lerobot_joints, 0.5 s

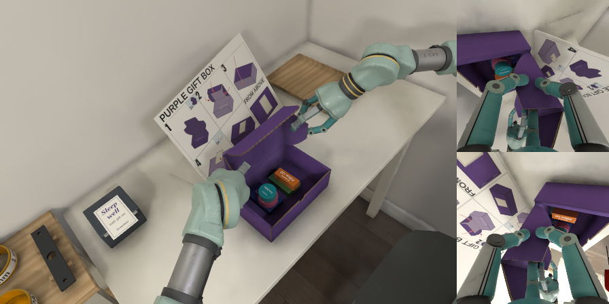R joints 110 49 -93 106 -102 65 76, 574 -139 173, 48 49 -73, -80 59 -12, 22, tips 0 -15 147, 15 6 147, -23 13 146. L joints 111 45 -93 106 -103 65 81, 574 106 174, 47 -50 -73, 80 59 12, 23, tips 0 13 147, 17 -7 147, -23 -14 146. Torso joints 204. Base. Camera 210 345 798, 54 -36 -76, -67 -73 -13
{"right_j1.pos": 110.5, "right_j2.pos": 49.0, "right_j3.pos": -93.0, "right_j4.pos": 106.2, "right_j5.pos": -101.6, "right_j6.pos": 65.4, "right_j7.pos": 76.4, "right_grip.pos": 16, "right_thumb_x.pos": 0.0, "right_thumb_y.pos": -14.6, "right_thumb_z.pos": 146.6, "right_index_x.pos": 15.0, "right_index_y.pos": 5.7, "right_index_z.pos": 147.0, "right_middle_x.pos": -23.5, "right_middle_y.pos": 13.0, "right_middle_z.pos": 146.3, "left_j1.pos": 110.7, "left_j2.pos": 44.8, "left_j3.pos": -93.1, "left_j4.pos": 106.2, "left_j5.pos": -103.4, "left_j6.pos": 64.8, "left_j7.pos": 81.3, "left_grip.pos": 16, "left_thumb_x.pos": 0.0, "left_thumb_y.pos": 12.7, "left_thumb_z.pos": 146.5, "left_index_x.pos": 17.1, "left_index_y.pos": -6.7, "left_index_z.pos": 146.6, "left_middle_x.pos": -23.4, "left_middle_y.pos": -13.6, "left_middle_z.pos": 146.3, "t1.pos": 203.7, "forward.pos": 0.0, "left.pos": 0.0, "turn_left.pos": 0.0}

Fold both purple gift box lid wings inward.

{"right_j1.pos": 112.5, "right_j2.pos": 47.2, "right_j3.pos": -94.6, "right_j4.pos": 106.2, "right_j5.pos": -100.6, "right_j6.pos": 68.7, "right_j7.pos": 63.5, "right_grip.pos": 7, "right_thumb_x.pos": 0.0, "right_thumb_y.pos": -5.1, "right_thumb_z.pos": 146.7, "right_index_x.pos": 5.6, "right_index_y.pos": 3.0, "right_index_z.pos": 147.0, "right_middle_x.pos": -23.3, "right_middle_y.pos": 14.0, "right_middle_z.pos": 146.3, "left_j1.pos": 112.6, "left_j2.pos": 43.2, "left_j3.pos": -94.8, "left_j4.pos": 106.4, "left_j5.pos": -102.1, "left_j6.pos": 67.6, "left_j7.pos": 68.5, "left_grip.pos": 8, "left_thumb_x.pos": 0.0, "left_thumb_y.pos": 6.7, "left_thumb_z.pos": 146.6, "left_index_x.pos": 8.7, "left_index_y.pos": -5.2, "left_index_z.pos": 146.6, "left_middle_x.pos": -23.1, "left_middle_y.pos": -13.6, "left_middle_z.pos": 146.7, "t1.pos": 203.7, "forward.pos": 0.0, "left.pos": 0.0, "turn_left.pos": 0.0}
